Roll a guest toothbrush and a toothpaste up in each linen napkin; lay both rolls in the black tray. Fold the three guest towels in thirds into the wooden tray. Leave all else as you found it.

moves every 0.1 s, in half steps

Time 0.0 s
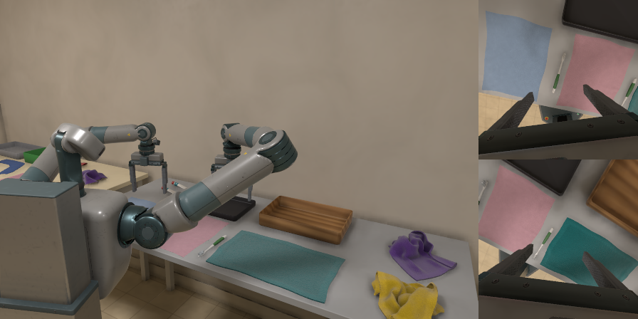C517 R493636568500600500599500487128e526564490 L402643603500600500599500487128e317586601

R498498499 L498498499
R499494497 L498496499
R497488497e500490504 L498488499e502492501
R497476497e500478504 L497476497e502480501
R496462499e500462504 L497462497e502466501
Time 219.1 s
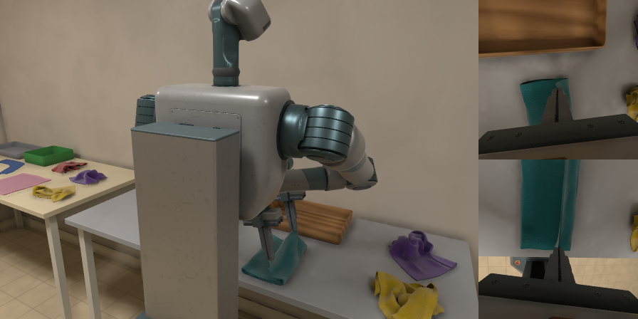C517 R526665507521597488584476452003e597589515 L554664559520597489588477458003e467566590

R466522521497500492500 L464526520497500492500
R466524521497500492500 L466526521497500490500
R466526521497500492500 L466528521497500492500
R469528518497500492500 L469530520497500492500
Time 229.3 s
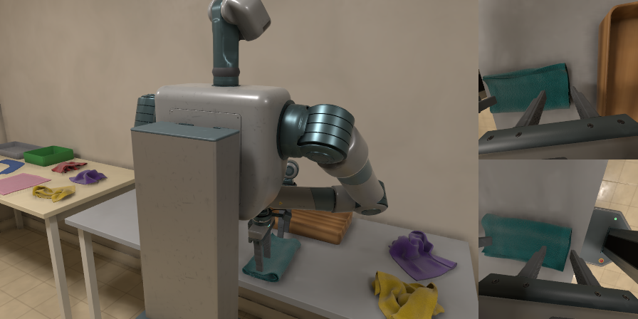C517 R522673512507599513459515410062e601604500 L545673564493599485542516589063e472573587

R499538497 L498538499
R499538497 L496540499
R499536497502502501500 L497538497501502498500
R501534498 L498532499
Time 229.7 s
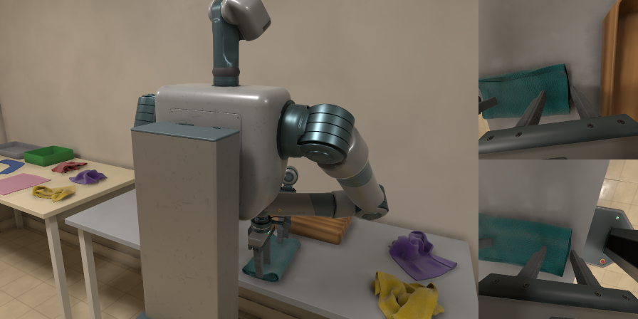C517 R522679512507599514458515411062e601607498 L545680564493599485543516589063e473577585

R499526497 L499524497
R499518497 L499518497
R498510499
L498504499500500500497
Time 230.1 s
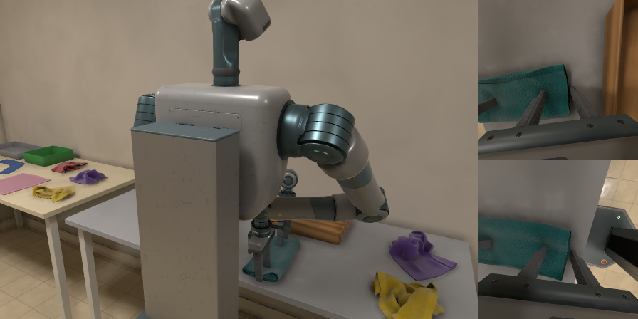C517 R522682512507599514457515411062e601608497 L545682564493599486543516589063e473579584

hold
hold
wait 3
R501500503 L498500495497500501503
R502500505503500499495 L495500491497500503493
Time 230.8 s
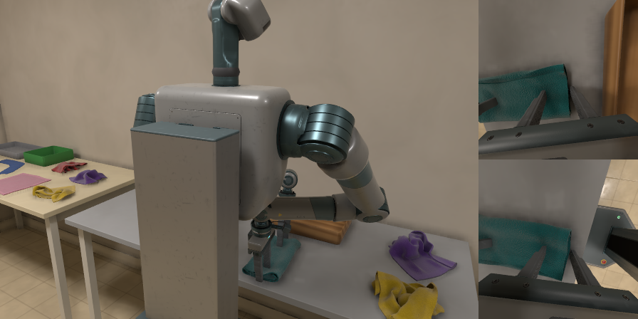C517 R522682512507599514457515411062e601608496 L545682564493599485543517589063e473579584

R503500508505500498500 L494500489495500502500
R504500510505500498494 L494502489495500502490
R505500509505500498500 L494500489495500502495
R503500508505500498493 L494500487494500504490
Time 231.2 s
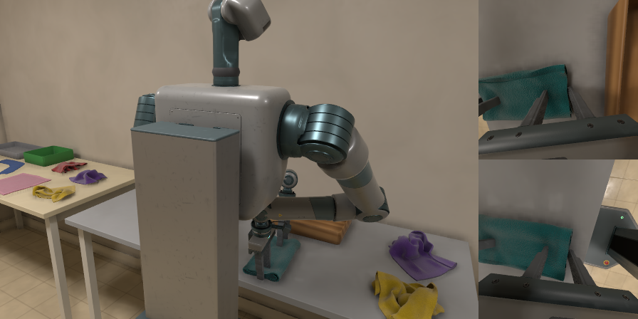C517 R523682514508598516457518411044e601608497 L544682562492598482543519588044e473580584

R504500506508500497500 L493502486492500503490
R502500505508500497496 L496500490492500503495
R502500505509500495500 L495500491492500503500
R502500505509500495494 L495500491491500505495
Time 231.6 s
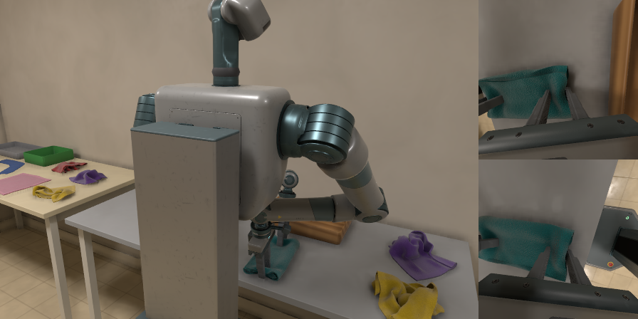C517 R523682515510597521458523412035e600609497 L543682561490597478542524587034e473580583

R503500508510500496500 L494500489489500506500
R503500508510500496495 L496500490489500506495
R503500508513500494500 L494500489489500506500
R502500505511500494495 L496500490490500504494
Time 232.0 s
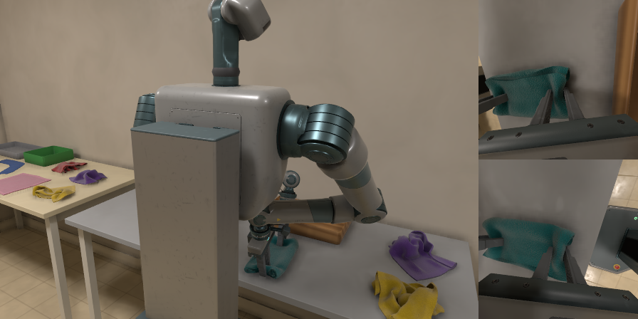C517 R524682516512596526459529414025e599609497 L543682560487595473541530586024e475582583

R502500505 L496500490
R502498505 L495498491
hold
hold
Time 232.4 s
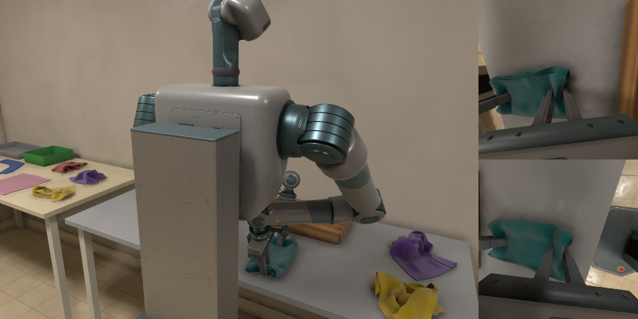C517 R524682517514595528459532414025e598610497 L542682559486594470541533585024e475582582

L499498497
R500500500502500501494 L499498497500500500495
hold
R500500500
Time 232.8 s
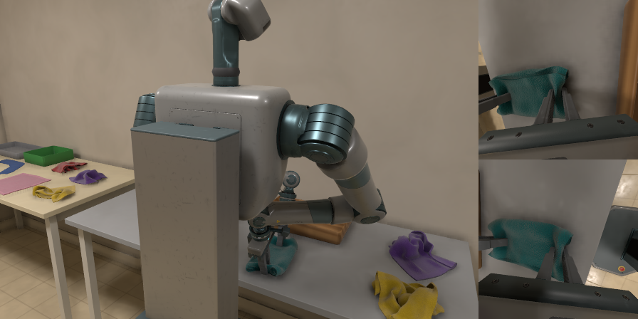C517 R524682517514595529459532415020e599610497 L542682559486594470541533585020e474582582

hold
R500500500500500500494 L499500497500500500493
hold
R498500499500500500492 L499500497500500500493
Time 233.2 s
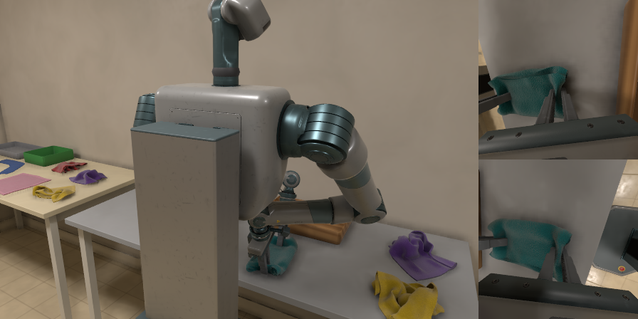C517 R524682517514595529459532415014e599610497 L542682559486594470541533585014e475582582

R498500499500500500492
R498502499500500500496
R500502500500500500493
hold
L498502499501500498490
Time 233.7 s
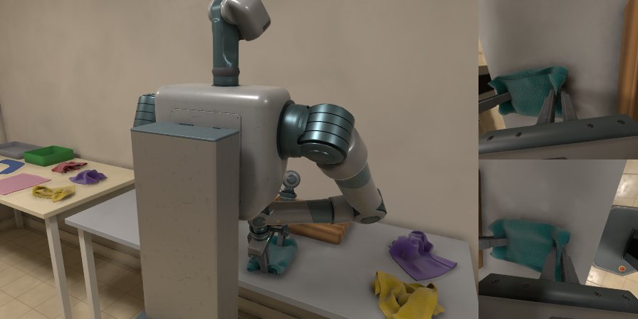C517 R524682517514595529459532415012e599610497 L542682559486594470541533585014e475582582

hold
R499502497498500499494 L498504499503500499494
L498504499502500501494
L498504499502500501494
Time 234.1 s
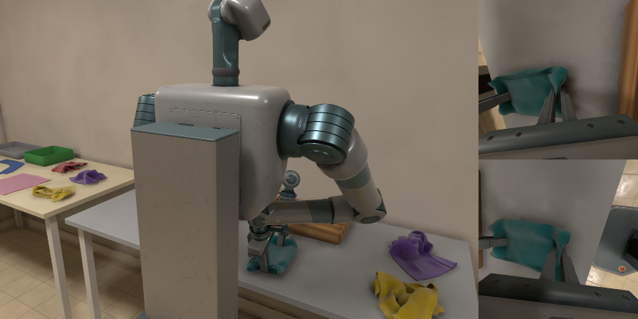C517 R524682517514595529459532415012e599610497 L542681559486594470541533585012e475582582

hold
hold
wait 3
R500490500497500501500 L500492500503500497500
R499476502494498504500 L500478500506500496500
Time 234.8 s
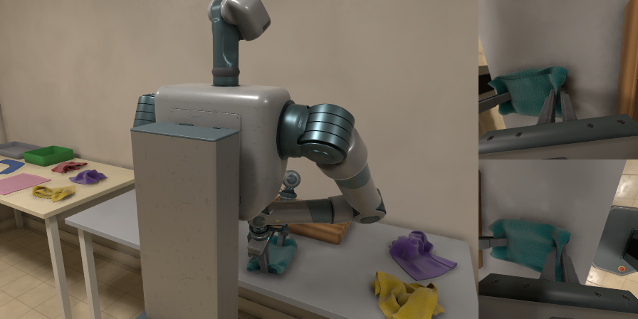C517 R524681517514595529459532415012e599609497 L542681559485594470541533585012e475582582

R500458504490498504500 L502460501511498494500
R502448507487496506500 L503448503513496494500
R505442509488492504500 L502442507513492494500
R511444511490488504500 L500442511510488496500
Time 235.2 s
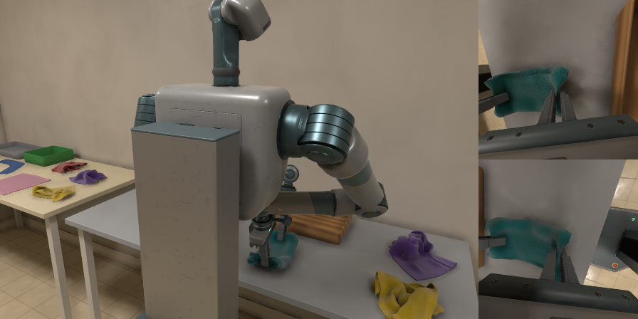C517 R525674519511597523460526412012e601605500 L543674559489596476540526588011e472577585

R521446513490482503500e541438521 L495446517508482497500
R529448514490476503500e549430517 L492448525508476497500
R535450516490470503500e556424511 L488450530508470497500
R538454517490466503500e561422505 L487454533510466497500
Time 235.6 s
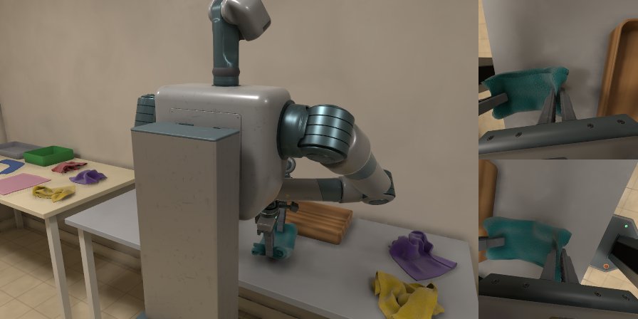C517 R529666521507598520470521407012e608595503 L542666563493598479530522593011e467571589

R539460520492464503500e561424498 L487458533507464498500
R542464523493462502500e558426495 L489464532507464498500
R544470526495462502500e556428490 L491470533505464498500
R546474531496462500500e551428490 L491474533504462500500
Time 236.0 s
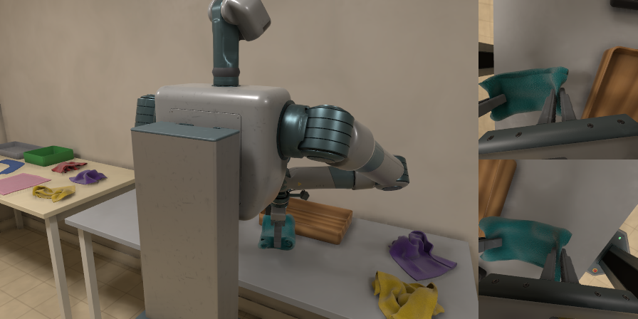C517 R535660525502599516489516402011e617583502 L540660569498598482512518598011e461567591

R550478537496460500500 L490478535504460500500
R553480545496456499500 L492480538504456500500e479480509
R558480549498454499500 L493480540504454500500e480484507
R557482551498454499500 L493482538504454501500
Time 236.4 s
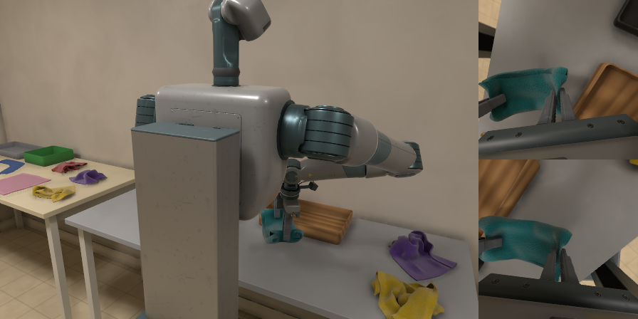C517 R544657532498599514511514402011e624572501 L539657575502599484489516598011e457564593

R557482551498456499500 L493484538504456501500
R556484550500458500500 L493484534502458501500
R551486546500462500500 L494486532502462501500
R543488538500466500500 L496488526502466501500
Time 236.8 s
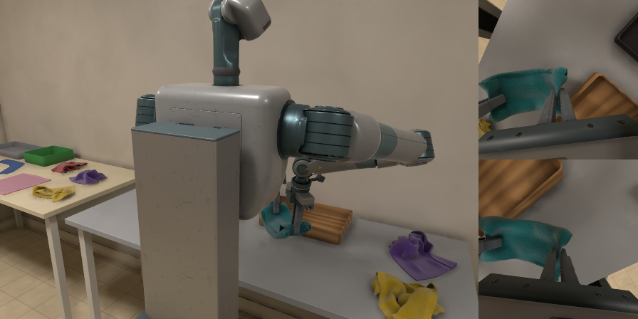C517 R553655540495599513533513407011e630563498 L538655581505599486467515593011e453563594

R533490530500474500500 L496492520502474501500
R523492522501480498500 L497494514502482501500
L497496507
L499496504501494498500
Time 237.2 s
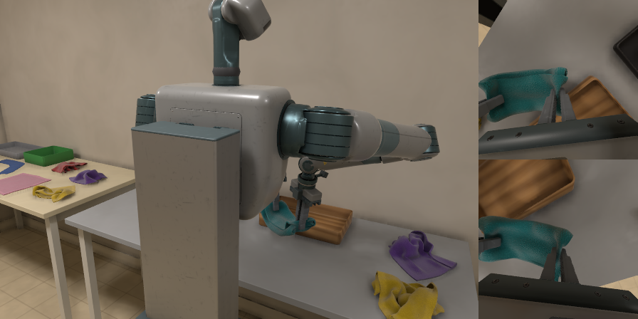C517 R558654545494599512544513411011e631559497 L538654584506599487456514589011e452562594

hold
hold
hold
R503498503500496500500 L500498500500496500500
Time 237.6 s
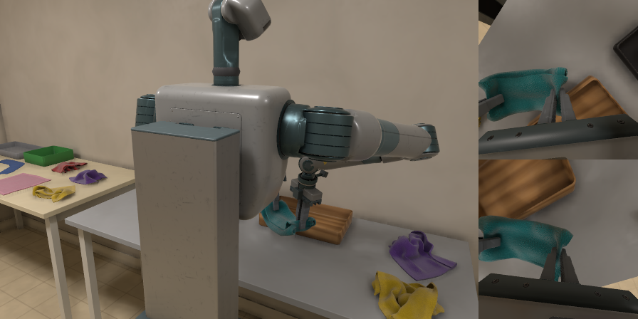C517 R558654545494599512545513412011e631559497 L538654584507599488455514588010e451562594

R509498510500492500500 L500498504499494502500
R517498522500488500500 L504498512499488502500
R525498534500482500500 L505498519502484501500
R534500546500478500500e500480506 L509498527502478501500
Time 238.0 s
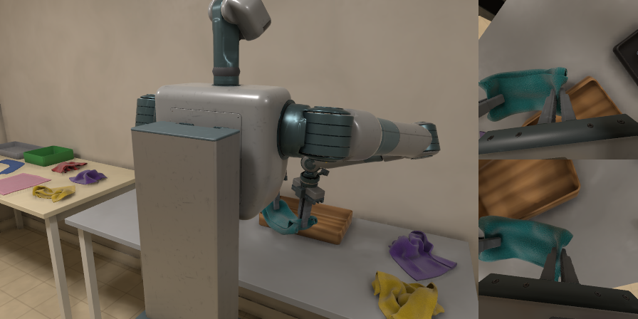C517 R561654549493599511551513415011e632558497 L538654586507599488450514585010e452562594

R541500555498472499500 L511498532502474501500
R546498563498470499500 L513498537502470501500
R551496572501468498500 L515498543502468501500
R553496577501466498500 L517498545502466501500
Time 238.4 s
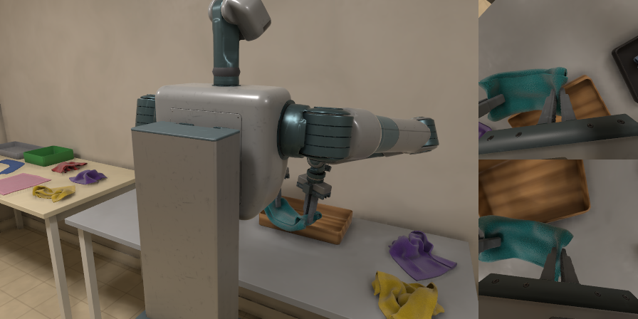C517 R568654559492599509564512424011e631554499 L541654593508599489437513576010e453563594

R555498578501466498500 L518498548502466501500
R553498577500468500500 L518498548503466499500
R552498576500470500500 L518498548503470499500
R549496573501472498500 L518498546503474499500
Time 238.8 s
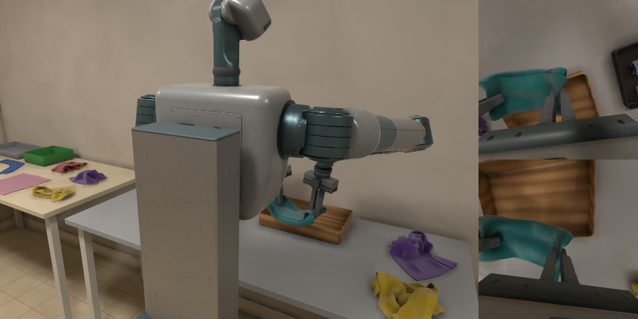C517 R577654572491599507576512436011e628554502 L544654601510599492425513564010e456563593

R544496569503476499500 L521498545502478501500
R541498566503480499500 L521498545502480501500
R537500564501484498500 L524500544502484501500
R537504564501486498500 L525502546502486501500
